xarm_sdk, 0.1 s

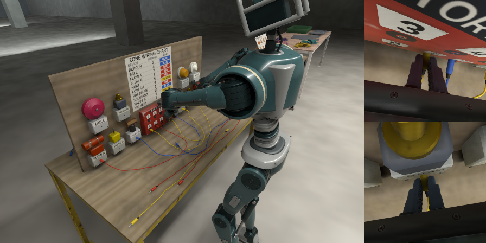R 610 -340 61, 49 -8 -87, 0 -100 10, 11. L 610 -51 56, 49 -27 -83, 0 -95 31, 11. Base. Camera -206 844 744, 53 -68 -51, -80 -60 -3
right.set_servo_cartesian([610.5, -339.6, 61.4, 173.6, -29.4, 3.1])
right.set_gripper_position(86)
left.set_servo_cartesian([609.5, -51.5, 55.6, 159.3, -27.7, 10.2])
left.set_gripper_position(86)
base.move(0.0, 0.0, 0.0)

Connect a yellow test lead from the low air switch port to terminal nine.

right.set_servo_cartesian([609.7, -340.0, 62.3, 173.9, -29.7, 3.0])
right.set_gripper_position(0)
left.set_servo_cartesian([608.3, -50.9, 55.5, 158.9, -27.9, 10.5])
left.set_gripper_position(0)
base.move(0.4, -0.1, 0.0)
